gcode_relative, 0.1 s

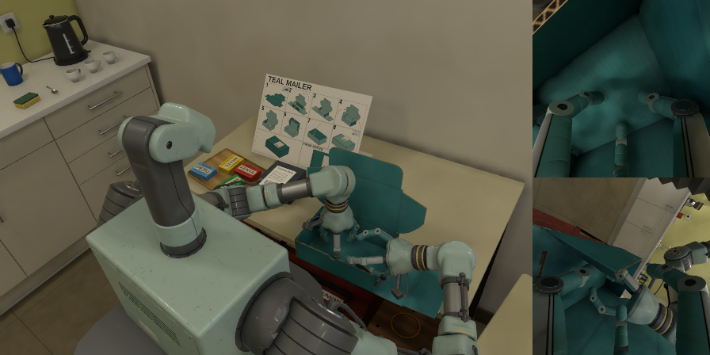R 458 -44 79, -20 90 -40, -1 40 92, 81, tips 0 -48 147, 42 24 146, -42 24 147. L 503 55 18, 1 -1 -100, -7 100 -1, 57, tips 0 36 147, 30 -19 147, -32 -19 147. Base. Camera -177 -408 951, 53 56 -63, 66 -74 -11

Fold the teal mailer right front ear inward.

T1 G91 G1 X-2.4 Y0.4 Z-0.2 A0.1 B0.1 C0.6 S79.9
T2 G91 G1 X0.0 Y0.0 Z0.0 A0.0 B0.0 C0.0 S55.5
